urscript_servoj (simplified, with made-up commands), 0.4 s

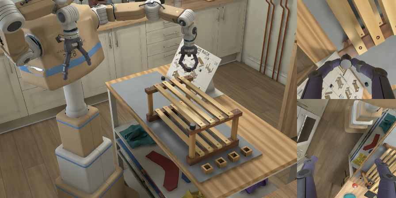R joints 144 28 -99 117 -84 50 88, 284 -199 526, 0 0 -100, 0 100 0, 126, tips 0 -74 146, 0 74 147. L joints 98 34 -116 43 -79 20 129, 482 456 277, 0 0 -100, -86 -50 0, 20, tips 0 18 145, 0 -19 146. Torso joints 750. Base. Camera 1249 -1102 1161, -48 70 -53, 84 53 -5
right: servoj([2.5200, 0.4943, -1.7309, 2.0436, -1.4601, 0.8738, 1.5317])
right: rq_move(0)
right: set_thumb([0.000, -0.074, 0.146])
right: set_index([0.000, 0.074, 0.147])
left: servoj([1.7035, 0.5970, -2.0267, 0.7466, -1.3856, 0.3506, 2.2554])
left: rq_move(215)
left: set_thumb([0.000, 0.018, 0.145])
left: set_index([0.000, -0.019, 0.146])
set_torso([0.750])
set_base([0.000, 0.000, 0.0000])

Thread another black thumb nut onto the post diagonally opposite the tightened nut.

right: servoj([2.5212, 0.4935, -1.7318, 2.0412, -1.4613, 0.8749, 1.5291])
left: servoj([1.7081, 0.6099, -2.0954, 0.7985, -1.3187, 0.3868, 2.3063])
left: rq_move(244)
left: set_thumb([0.000, -0.012, 0.128])
left: set_index([0.000, 0.026, 0.117])
set_base([0.000, 0.000, -0.0001])
